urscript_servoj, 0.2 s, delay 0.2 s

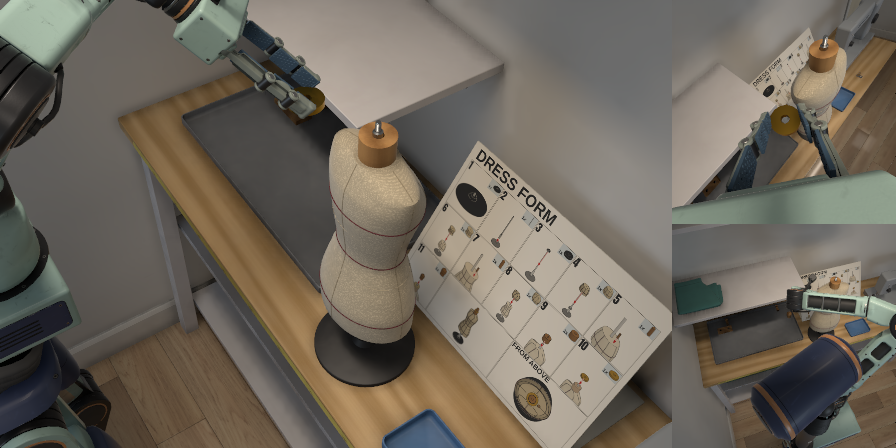R joints 85 41 117 130 95 -80 100, 472 -99 461, 56 -47 -69, -63 -78 2, 47. Torso joints 443. Base. Camera 22 -837 1168, 38 54 -75, 83 -56 1
servoj([1.4778, 0.7204, 2.0414, 2.2762, 1.6588, -1.4017, 1.7470])
rq_move(168)
set_torso([0.443])
set_base([0.000, 0.000, 0.0000])

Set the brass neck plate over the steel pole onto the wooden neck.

servoj([1.6110, 0.7843, 2.1367, 2.1232, 1.6380, -1.4465, 1.5156])
rq_move(185)
